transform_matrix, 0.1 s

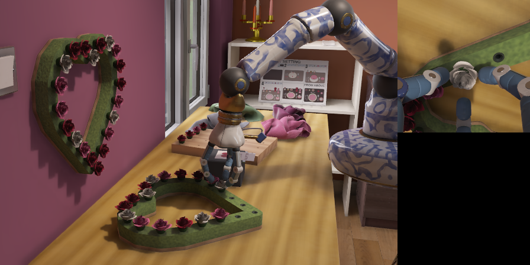R 506 380 77, 9 3 -100, 16 99 4, 37, tips 0 -26 147, 23 13 146, -23 13 147. Base. Camera 300 1563 529, 21 -94 -27, -97 -23 1
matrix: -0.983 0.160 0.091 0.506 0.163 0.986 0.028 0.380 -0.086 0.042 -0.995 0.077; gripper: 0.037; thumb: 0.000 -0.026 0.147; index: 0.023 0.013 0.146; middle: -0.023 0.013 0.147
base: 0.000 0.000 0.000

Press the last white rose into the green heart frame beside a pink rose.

matrix: -0.983 0.160 0.092 0.506 0.163 0.986 0.028 0.380 -0.086 0.042 -0.995 0.082; gripper: 0.017; thumb: 0.000 -0.016 0.147; index: 0.014 0.008 0.146; middle: -0.015 0.009 0.147
